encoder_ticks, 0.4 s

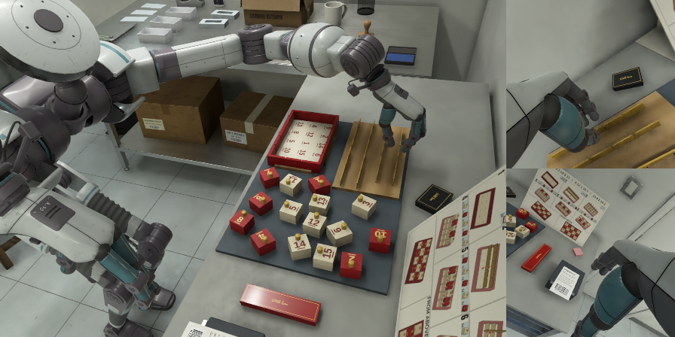R joints 140 81 -63 120 -91 95 -142, 590 -416 284, -1 0 -100, 100 0 -1, 119, tips 21 -14 152, 30 130 154, 6 130 155. L joints 124 47 -75 83 65 -72 36, 942 284 78, 0 -1 -100, -100 2 0, 14, tips 21 -40 154, 34 -75 155, 9 -75 154. Torso joints 268. Base. Camera 957 -644 765, -33 69 -65, 93 36 -9
3641,2967,1329,3408,1010,3132,431,119,21,-14,152,30,130,154,6,130,155,3456,2578,1195,2995,2792,1234,2461,14,21,-40,154,34,-75,155,9,-75,154,268,0,0,2048

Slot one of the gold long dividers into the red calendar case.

3641,2968,1329,3408,1010,3131,431,119,21,-14,152,30,130,154,6,130,155,3432,2583,1195,2997,2779,1254,2462,15,22,-41,154,33,-76,155,9,-75,154,268,0,0,2048
